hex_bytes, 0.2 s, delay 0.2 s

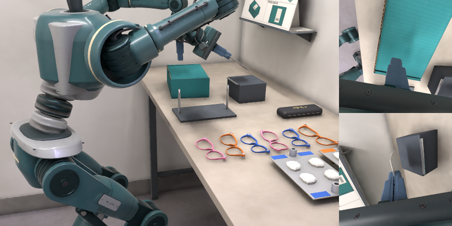R 212 307 1388, 83 52 21, -51 85 -14, 0. L 39 336 1489, 4 100 0, 99 -4 10, 0. Base. Camera 484, 0 36 93, 100 1 0

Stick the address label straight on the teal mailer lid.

8007FB7FD800800800FFB800800800800800800FFF80F83B7DB
